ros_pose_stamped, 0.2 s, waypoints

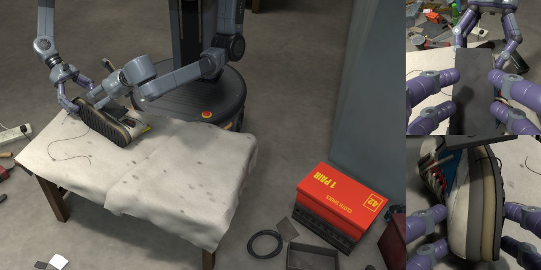R 508 -229 466, 31 72 -63, 92 -39 0, 61, tips 22 -39 176, 22 42 176, -22 41 176, -22 -34 176. L 549 -105 567, -11 -75 -65, -98 18 -5, 31, tips 22 26 176, 22 -25 176, -22 -30 177, -22 31 177. Camera 1419 614 1372, -68 -26 -69, -34 94 -1
right_pose: {position: {x: 0.5080, y: -0.2295, z: 0.4662}, orientation: {x: -0.752, y: -0.498, z: -0.361, w: 0.238}}
right_gripper: {position: 0.0611}
right_thumb: {thumb_x: 0.0223, thumb_y: -0.0387, thumb_z: 0.1756}
right_index: {index_x: 0.0221, index_y: 0.0416, index_z: 0.1761}
right_middle: {middle_x: -0.0221, middle_y: 0.0411, middle_z: 0.1759}
right_ring: {ring_x: -0.0221, ring_y: -0.0341, ring_z: 0.1758}
left_pose: {position: {x: 0.5495, y: -0.1052, z: 0.5667}, orientation: {x: 0.573, y: -0.703, z: 0.285, w: 0.309}}
left_gripper: {position: 0.0315}
left_thumb: {thumb_x: 0.0221, thumb_y: 0.0256, thumb_z: 0.1758}
left_index: {index_x: 0.0221, index_y: -0.0251, index_z: 0.1759}
left_middle: {middle_x: -0.0221, middle_y: -0.0303, middle_z: 0.1770}
left_ring: {ring_x: -0.0221, ring_y: 0.0306, ring_z: 0.1770}

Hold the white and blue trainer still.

right_pose: {position: {x: 0.5077, y: -0.2287, z: 0.4659}, orientation: {x: -0.752, y: -0.498, z: -0.361, w: 0.237}}
right_gripper: {position: 0.0467}
right_thumb: {thumb_x: 0.0222, thumb_y: -0.0288, thumb_z: 0.1737}
right_index: {index_x: 0.0221, index_y: 0.0267, index_z: 0.1740}
right_middle: {middle_x: -0.0221, middle_y: 0.0298, middle_z: 0.1740}
right_ring: {ring_x: -0.0221, ring_y: -0.0224, ring_z: 0.1732}
left_pose: {position: {x: 0.5496, y: -0.1074, z: 0.5658}, orientation: {x: 0.574, y: -0.702, z: 0.287, w: 0.309}}
left_thumb: {thumb_x: 0.0221, thumb_y: 0.0259, thumb_z: 0.1761}
left_index: {index_x: 0.0221, index_y: -0.0254, index_z: 0.1760}
left_middle: {middle_x: -0.0221, middle_y: 0.0137, middle_z: 0.1561}
left_ring: {ring_x: -0.0221, ring_y: -0.0135, ring_z: 0.1569}
